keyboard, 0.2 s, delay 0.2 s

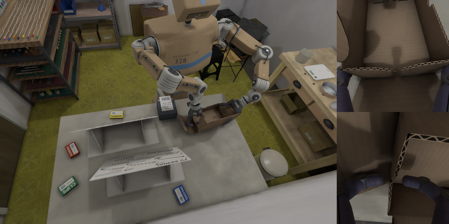R 227 951 483, 14 93 -33, 92 0 40, 27, tips 0 -22 130, 0 21 131. L 409 944 562, -71 67 -23, -29 3 96, 126, tips 0 84 142, 0 -68 148. Base. Camera 973, 5 85 52, 100 -6 0

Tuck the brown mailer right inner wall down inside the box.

R> a9 r36 w19 i1 e1 l2 x1 L> x6
